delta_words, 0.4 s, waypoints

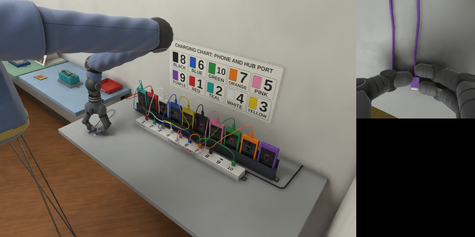R -418 804 1115, -7 99 -8, 97 5 -22, 5, tips 0 -16 159, 15 8 161, -15 15 160. Base. Camera 1661, 0 54 84, 100 -1 0

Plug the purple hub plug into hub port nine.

R right 9 up 39 near 7 tipnear 1 close 5t500508496i500492495m500493497 B500500500
